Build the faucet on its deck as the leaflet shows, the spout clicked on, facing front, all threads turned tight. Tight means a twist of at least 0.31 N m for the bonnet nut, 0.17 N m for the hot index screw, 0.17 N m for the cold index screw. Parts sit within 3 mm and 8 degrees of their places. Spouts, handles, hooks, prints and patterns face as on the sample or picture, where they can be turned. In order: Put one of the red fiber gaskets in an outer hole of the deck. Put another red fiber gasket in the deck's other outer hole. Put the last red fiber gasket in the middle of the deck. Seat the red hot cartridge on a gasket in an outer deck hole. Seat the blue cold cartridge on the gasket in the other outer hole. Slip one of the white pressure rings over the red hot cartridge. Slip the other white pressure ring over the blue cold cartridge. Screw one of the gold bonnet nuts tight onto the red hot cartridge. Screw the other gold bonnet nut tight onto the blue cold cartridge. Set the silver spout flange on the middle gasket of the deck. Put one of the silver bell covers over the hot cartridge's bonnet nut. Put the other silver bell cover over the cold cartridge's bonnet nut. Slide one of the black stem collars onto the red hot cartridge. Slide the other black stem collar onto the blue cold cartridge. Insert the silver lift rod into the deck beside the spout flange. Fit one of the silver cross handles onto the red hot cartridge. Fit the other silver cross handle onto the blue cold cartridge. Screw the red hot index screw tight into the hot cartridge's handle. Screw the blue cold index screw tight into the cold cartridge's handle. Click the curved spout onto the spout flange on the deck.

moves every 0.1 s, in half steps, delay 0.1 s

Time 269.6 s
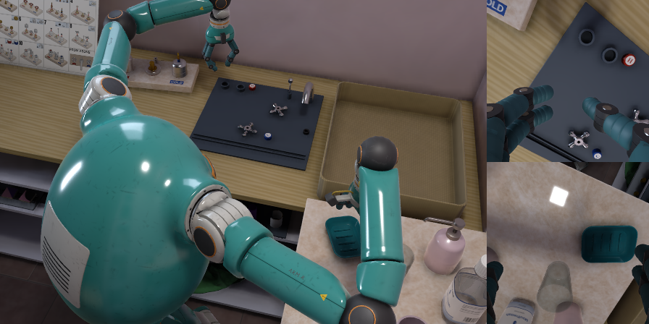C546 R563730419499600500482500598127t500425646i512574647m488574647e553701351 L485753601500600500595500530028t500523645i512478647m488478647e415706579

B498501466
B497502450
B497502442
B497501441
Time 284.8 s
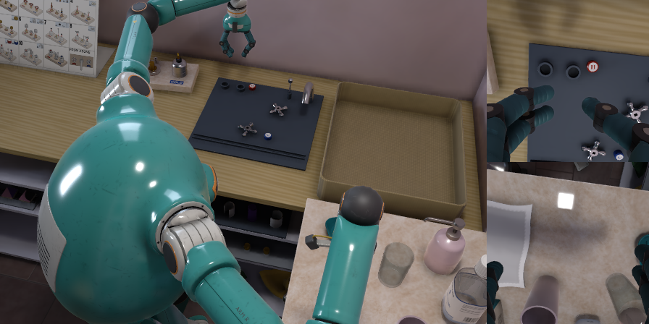C546 R551730389499600500507500600127t500425646i512574647m488574647e524701326 L505752615501600502598500480027t500523645i512478646m488478646e437705584

L621500468
L621500468503498499500
L618506466504498500500
L605520470
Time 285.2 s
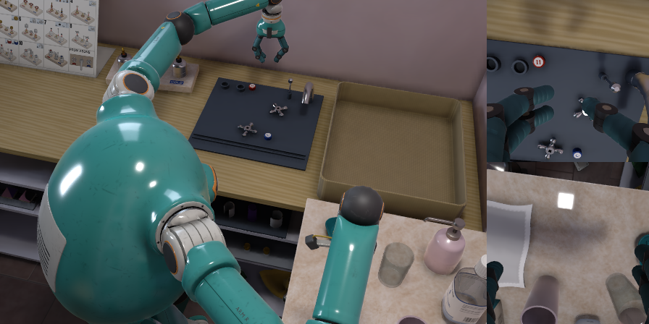C546 R551730389499600500507500600127t500425646i512574647m488574647e524701326 L531753608501600504598500481027t500523645i512478646m488478646e463708578

L588536475503500499500
L554546485
L522544494503498499500
L504528502
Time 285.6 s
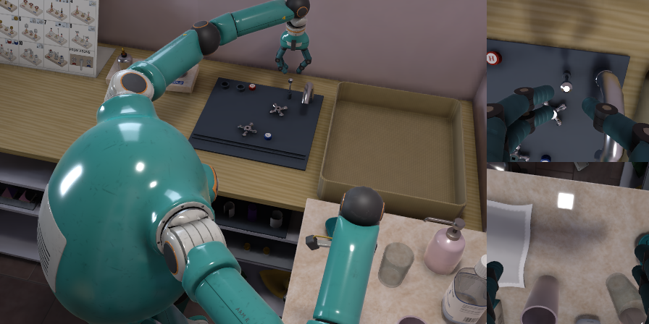C546 R552730389499600500507500600127t500425646i512574647m488574647e524701326 L544761604501600505598500482027t500523645i512478646m488478646e476711571

L501510503501500498500
hold
L500500500
L498504499
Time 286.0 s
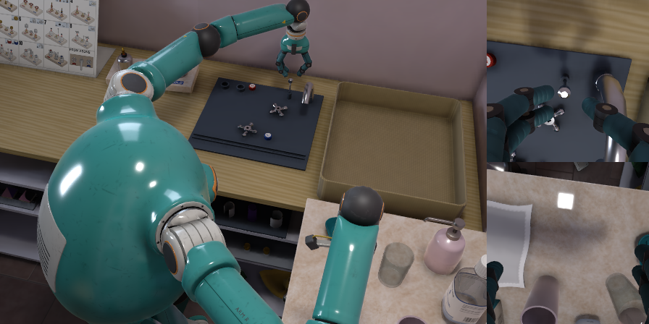C546 R551730389499600500507500600127t500425646i512574647m488574647e524701326 L544763605502600505598499482027t500523645i512478646m488478646e476711571

L497516501
L496530500
L497538501
L500534500
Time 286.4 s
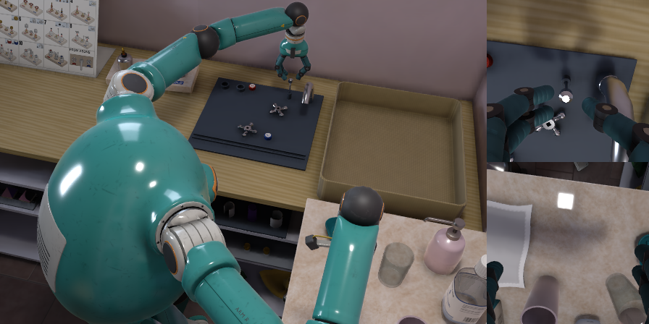C546 R551730389499600500507500600127t500425646i512574647m488574647e524701326 L543768605502600505598499482027t500523645i512478646m488478646e475714571

L500518500
L500506500
hold
hold
Lt500495500i500504500m500505500
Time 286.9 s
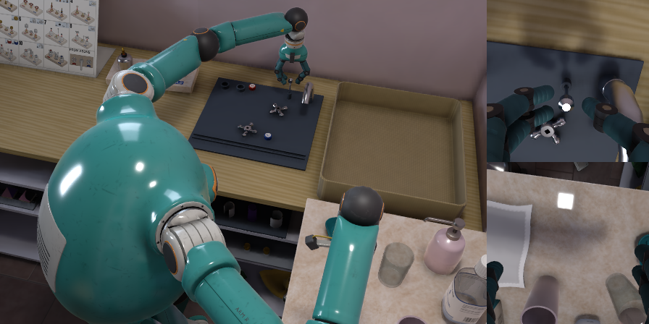C546 R551730389499600500507500600127t500425646i512574647m488574647e524701326 L543771605502600505598499482027t500523645i512478646m488478646e475715571

hold
Lt500495500i500504500
Lt500495500i500504500m500505500
Lt500495500i500504500m500505500
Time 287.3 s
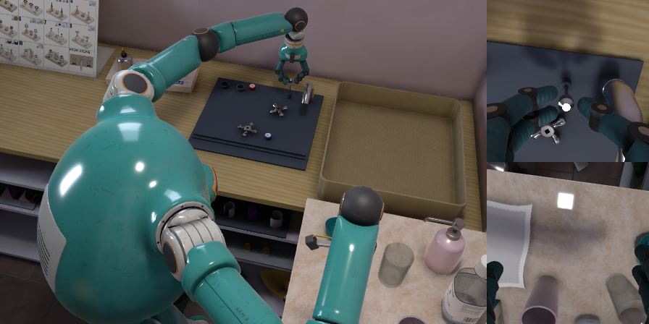C546 R551730389499600500507500600127t500425646i512574647m488574647e524701326 L543771605502600505598499482017t500517645i512483646m488483647e475715571

Lt500495500i500504500m500505500
Lt500495500i500504500m500505500
Lt500495500i500504500m500505500
Lt500499500i500505500m500505500
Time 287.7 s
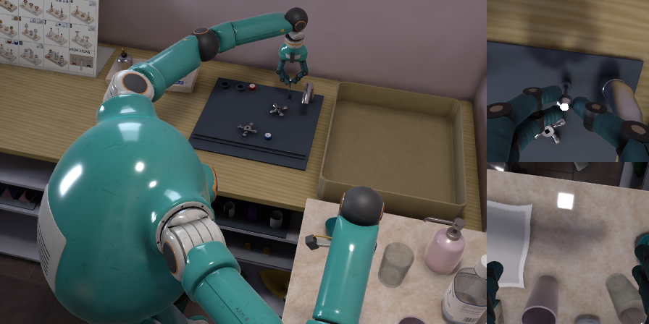C546 R551730389499600500507500600127t500425646i512574647m488574647e524701326 L543771605502600505598499482007t500512646i512486647m488489647e475715571

Lt500498499i500502499m500502499
Lt500494497i500504498m500504498
Lt500489495i500506497m500506497
Lt500488495i500507497
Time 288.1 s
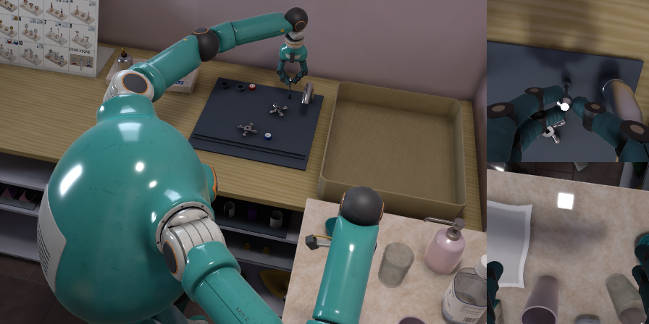C546 R551730389499600500507500600127t500425646i512574647m488574647e524701326 L543771605502600505598499482006t500512645i512488646m488490646e475715571

Li500508497m500507497
hold
Lt500491496
hold
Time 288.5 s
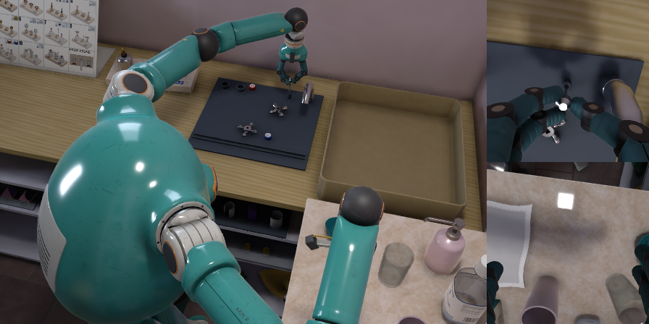C546 R551730389499600500507500600127t500425646i512574647m488574647e524701326 L543771605502600505598499482004t500510645i512487646m488491646e475715571

L500488500
L500466500
L496438500
L488416504
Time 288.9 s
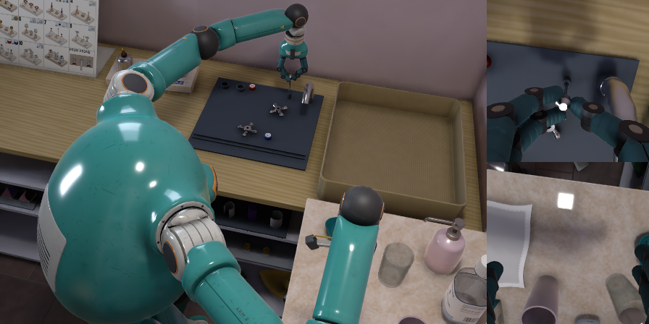C546 R551730389499600500507500600127t500425646i512574647m488574647e524701326 L543764605502600505598499482004t500510645i512487646m488491646e474712572

L467408512
L442414521499498502500
L417432529
L402452533500498500500
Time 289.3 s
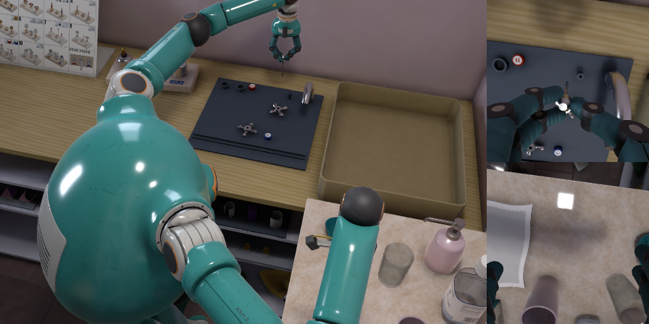C546 R551730389499600501507500600127t500425646i512574647m488574647e524701326 L531746609501600505598500482004t500510645i512487646m488491646e464704577

L392472536
L389484539500498500500
L389492539
L387498538498498499500
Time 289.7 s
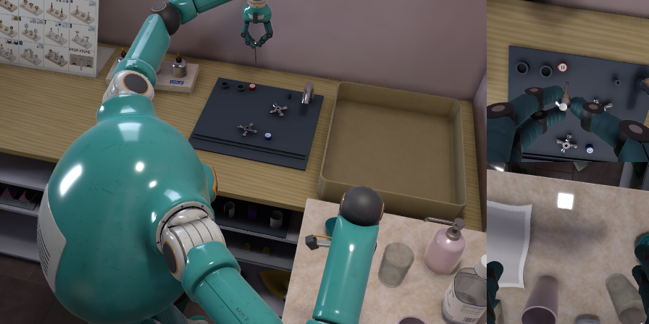C546 R551730389499600501507500600127t500425646i512574647m488574647e524701326 L508741617501600506599500484004t500510645i512487646m488491646e441701583

L387500538498496499500
L387500538
L390500537500498500500
L390502537500498500500
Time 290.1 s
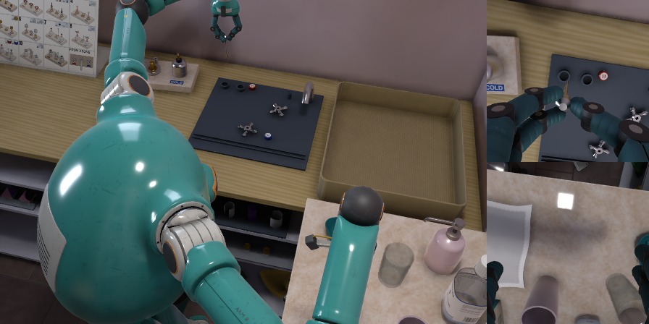C546 R551730389499600501507499600127t500425646i512574647m488574647e524701326 L483741625502600506599499486004t500510645i512487646m488491646e420693582

L387502538500496500500
L387500538
L387500538500498500500
L389500539500496500500
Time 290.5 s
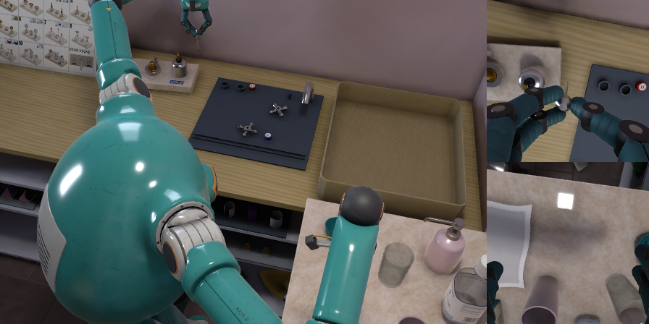C546 R551730389499600501507500600127t500425646i512574647m488574647e524701326 L459741633502600506599499487004t500510645i512487646m488491646e407681575

L389500539
L388502536i500509496m500506498e476476479
L395508535502498501500
L407518531
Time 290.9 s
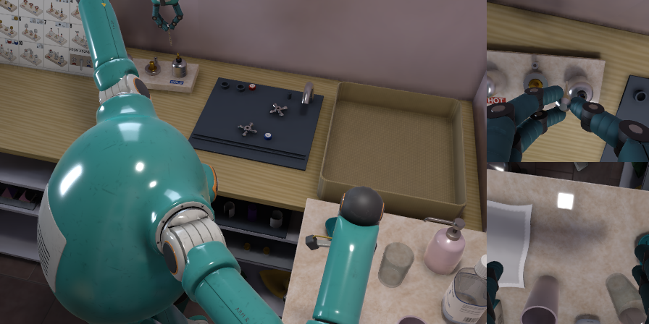C546 R551730389499600501507500600127t500425646i512574647m488574647e524701326 L435742641502600507599499489004t500510645i512488646m488491646e402675571

L430528523500498500500
L462536513500498500500
L485532505
L496516500
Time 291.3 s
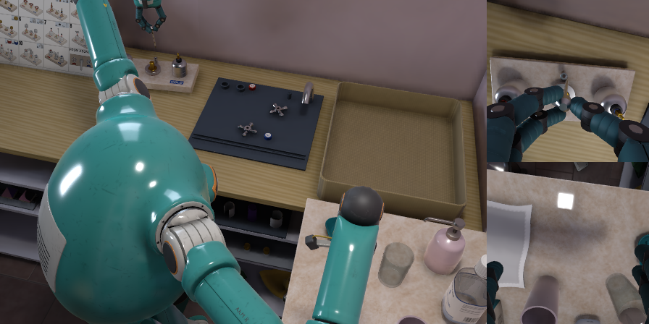C546 R551730389499600500507500600127t500425646i512574647m488574647e524701326 L425748645502600507600498491004t500510645i512488646m488491646e401676571

hold
L500500500
hold
L502510501498498504500
L504526502497498507500
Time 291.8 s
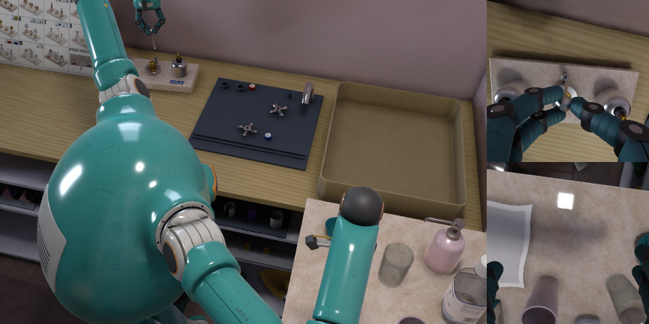C546 R551730389499600500507500600127t500425646i512574647m488574647e524701326 L424749645502600507600499491004t500510645i512488646m488491646e402677571

L506536502496500509500
L504536502
L500526500500500504500
L500512500
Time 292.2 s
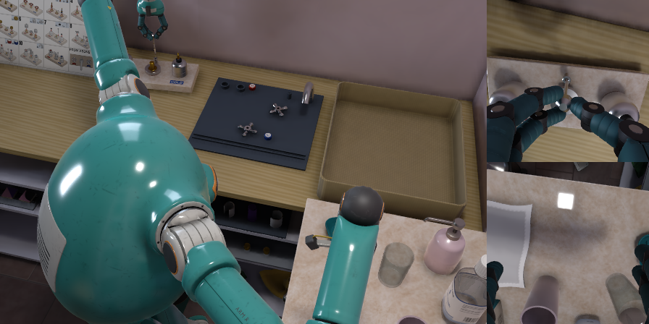C546 R551730389499600500507500600127t500425646i512574647m488574647e524701326 L425756645497600505600504491004t500510645i512488646m488491646e404680574

L501502498500500500500
hold
L500500500
hold
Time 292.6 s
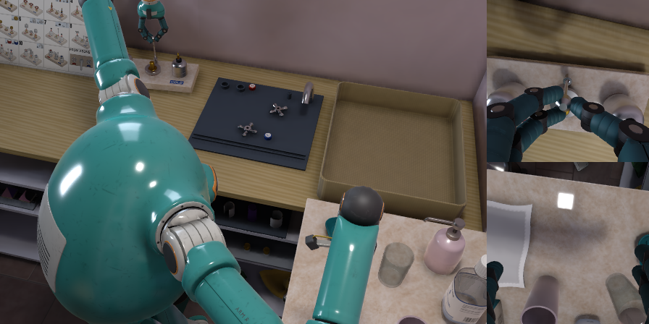C546 R551730389499600500507500600127t500425646i512574647m488574647e524701326 L425757645496600505600504491004t500510645i512488646m488491646e404680574

L501500498
L501502498
L500506500
L500510500
L500510500
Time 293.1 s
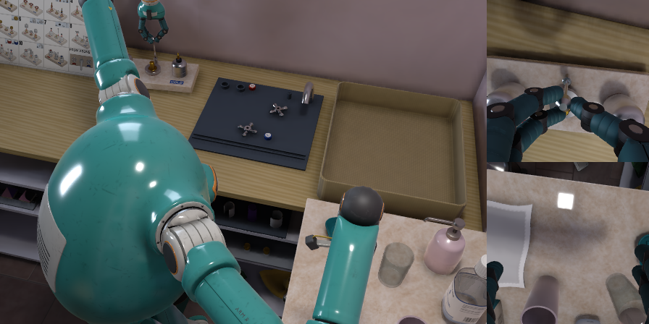C546 R551730389499600500507500600127t500425646i512574647m488574647e524701326 L425758645496600505600504491004t500510645i512488646m488491646e404681574

L500510500
L500510500
L500510500
L500510500
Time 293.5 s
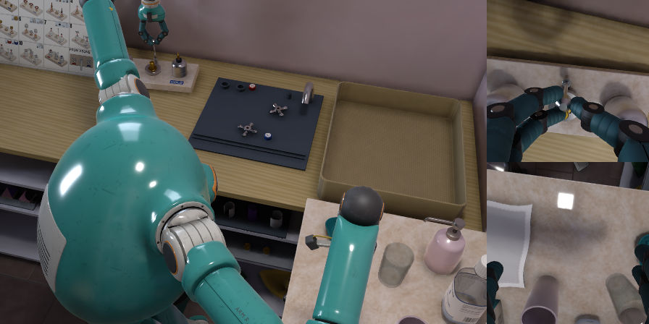C546 R551730389499600500507500600127t500425646i512574647m488574647e524701326 L425760645496600505600504491004t500510645i512488646m488491646e404681574

L500510500
L500510500
L500510500
L500512500
